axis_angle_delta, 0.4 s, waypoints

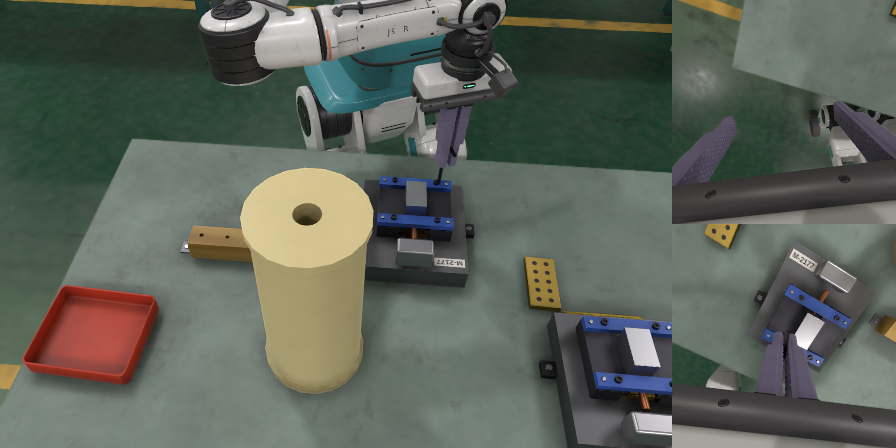R 384 -89 170, 1 0 -100, -8 -100 0, 4. L 398 363 293, 0 0 -100, 0 -100 0, 128. Base. Camera 952 -484 790, -61 22 -76, 34 94 0

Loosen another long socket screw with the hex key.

right position: -2.2 0.8 -1.5; rotation: 0.02 0.02 -1.00 20.3; gripper: 0.0
left position: 0.0 0.0 0.0
base: 0.0 0.0 0.0
